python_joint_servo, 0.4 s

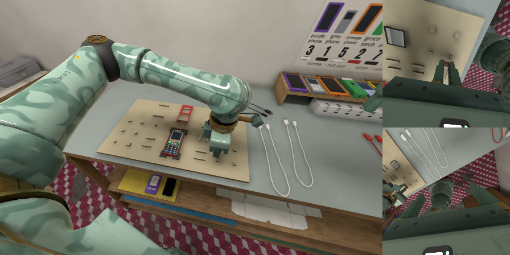R joints 143 38 -105 96 -98 121 -165, 471 -190 297, 0 0 -100, 0 -100 0, 110. L joints 106 29 -100 114 120 -97 39, 438 88 52, 1 0 -100, -96 -27 -1, 12. Torso joints 254. Base. Head 28 47. Camera 173 38 438, 60 32 -73, 47 -88 0
right.servo_j([2.493, 0.664, -1.839, 1.684, -1.716, 2.110, -2.882])
right.gripper.move(0.110)
left.servo_j([1.856, 0.511, -1.743, 1.982, 2.100, -1.700, 0.683])
left.gripper.move(0.012)
torso.move(0.254)
base.move(0.000, 0.000, 0.000)
head.move(0.489, 0.819)

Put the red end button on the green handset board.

left.servo_j([1.860, 0.813, -1.753, 2.130, 2.088, -1.728, 0.544])
left.gripper.move(0.010)
head.move(0.488, 0.818)
